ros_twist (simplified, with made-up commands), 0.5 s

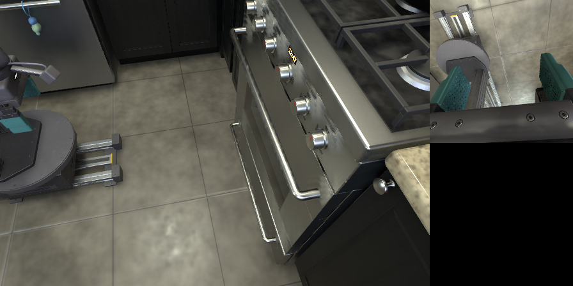R 377 -391 837, 0 0 -100, 0 -100 0, 94. Base. Camera 697 -881 1304, 11 56 -82, 98 -20 0

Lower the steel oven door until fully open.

twist: {linear: {x: 0.000, y: 0.000, z: 0.000}, angular: {x: 0.00, y: 0.00, z: 0.00}}
gripper: {position: 0.094}
cmd_vel: {linear: {x: 0.198, y: 0.000}, angular: {z: 0.000}}
